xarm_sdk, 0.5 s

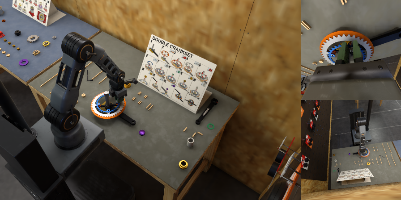R 399 -17 78, 0 0 -100, -31 -95 0, 15. Base. Camera -302 -723 1273, 51 36 -78, 58 -82 0
arm.set_servo_cartesian([399.4, -16.9, 77.8, -180.0, -0.3, -18.3])
arm.set_gripper_position(131)
base.move(0.0, 0.0, 0.0)

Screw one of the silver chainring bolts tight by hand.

arm.set_servo_cartesian([400.1, -10.2, 77.6, -180.0, -0.3, 8.9])
base.move(-0.2, 0.0, 0.0)
